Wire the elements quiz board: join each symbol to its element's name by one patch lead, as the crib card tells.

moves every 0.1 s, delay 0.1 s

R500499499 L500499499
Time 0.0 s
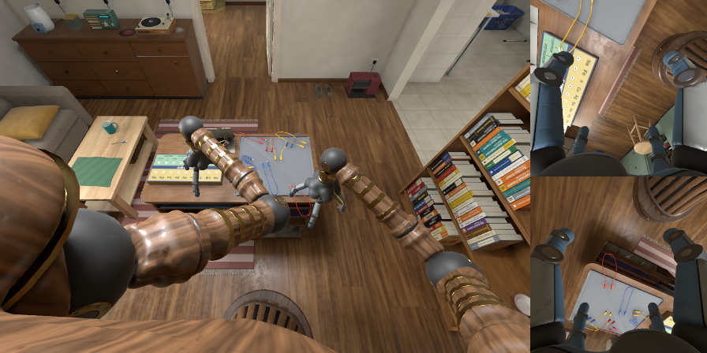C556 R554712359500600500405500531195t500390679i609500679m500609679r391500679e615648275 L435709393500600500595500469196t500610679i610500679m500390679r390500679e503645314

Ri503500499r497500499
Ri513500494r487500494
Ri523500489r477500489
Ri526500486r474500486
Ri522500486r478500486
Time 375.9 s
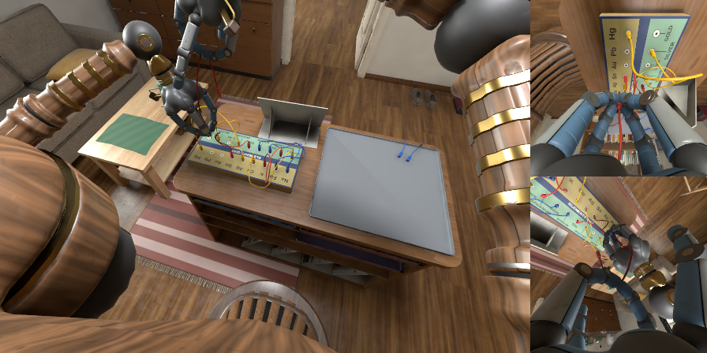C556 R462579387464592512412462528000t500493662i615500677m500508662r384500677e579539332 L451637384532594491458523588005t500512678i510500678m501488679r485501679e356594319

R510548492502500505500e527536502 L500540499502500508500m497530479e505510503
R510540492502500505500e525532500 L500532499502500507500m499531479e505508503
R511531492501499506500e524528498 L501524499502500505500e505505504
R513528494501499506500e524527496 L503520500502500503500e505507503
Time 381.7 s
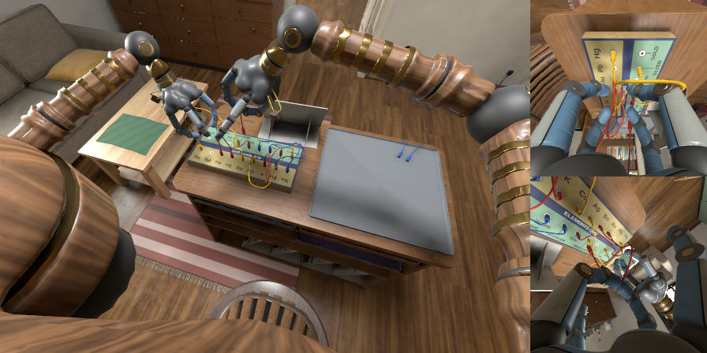C556 R477610385446582517422443525000t500493662i615500677m500508662r384500677e608568326 L443640398544589486462533586050t500535679i535500679m500465679r465500679e358599321

R490493507 L487488530496500488500
R483491509 L493492527497500490500e512500517
R478491511 L499496519498500493500e510499514
R475492511 L501498510499499496500
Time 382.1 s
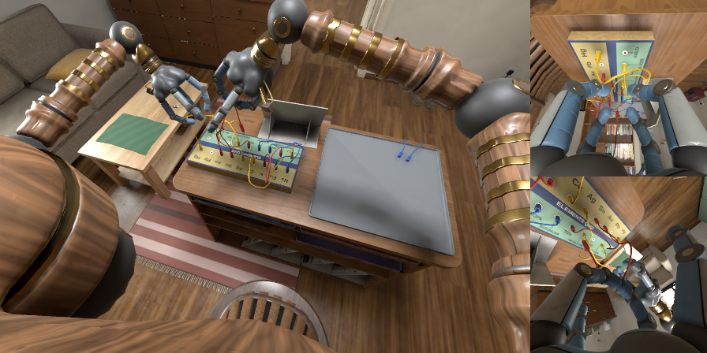C556 R470607389446582517422443525000t500493662i615500677m500508662r384500677e600566329 L440636409557580481468543584050t500535679i535500679m500465679r465500679e363599326

R473493510501500501500e470494510 L502498503
R473495508
R473495508
R475496507
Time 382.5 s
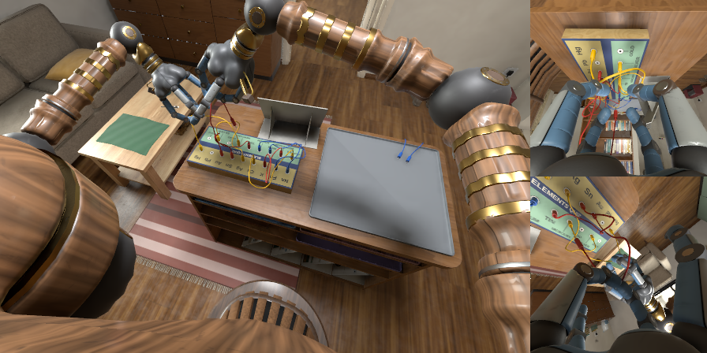C556 R458606394445582517422443525000t500493662i615500677m500508662r384500677e587565333 L440636411559579481468544584050t500535679i535500679m500465679r465500679e364599327

R479497506
R485498504
R490498502e486498503
R495498500e491497501
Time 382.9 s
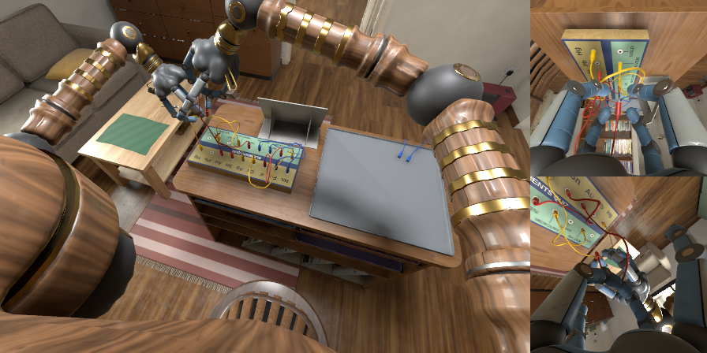C556 R450605397445582517422443525000t500493662i615500677m500508662r384500677e579564334 L440636410559579481468544584050t500535679i535500679m500465679r465500679e364599327

hold
R501499498
hold
hold
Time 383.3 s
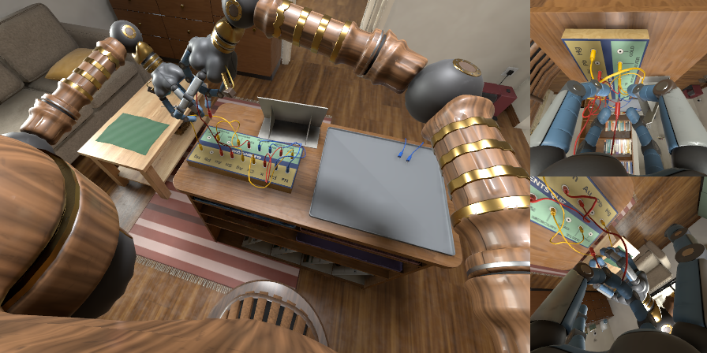C556 R449604397445582517422442525000t500493662i615500677m500508662r384500677e579562334 L440636410559579481468544584050t500535679i535500679m500465679r465500679e363599327

hold
hold
hold
hold
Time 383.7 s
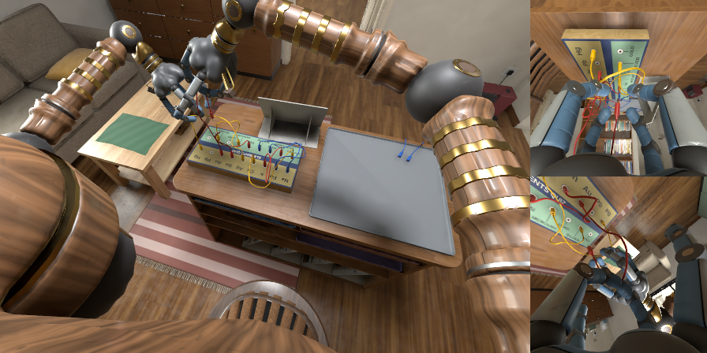C556 R450604397445582517422442525000t500493662i615500677m500508662r384500677e579563334 L440636410559579481468544584050t500535679i535500679m500465679r465500679e364599327

hold
hold
hold
hold
